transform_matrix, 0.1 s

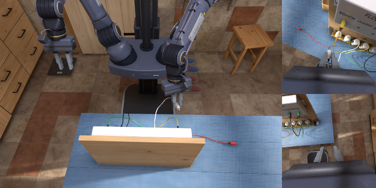R 387 -321 1143, 34 0 -94, -1 -100 0, 31. L 488 144 1020, 32 12 -94, 32 -95 -1, 13. Base. Camera 919 41 1707, -57 -6 -82, -4 100 -5
right matrix: 0.939 -0.007 0.343 0.387 -0.007 -1.000 -0.001 -0.321 0.343 -0.002 -0.939 1.143; gripper: 0.031
left matrix: 0.892 0.318 0.322 0.488 0.295 -0.948 0.119 0.144 0.343 -0.011 -0.939 1.020; gripper: 0.013
base: 0.000 0.000 0.000

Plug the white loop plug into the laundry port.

left matrix: 0.935 0.106 0.339 0.510 0.095 -0.994 0.047 0.117 0.342 -0.011 -0.940 1.026; gripper: 0.000
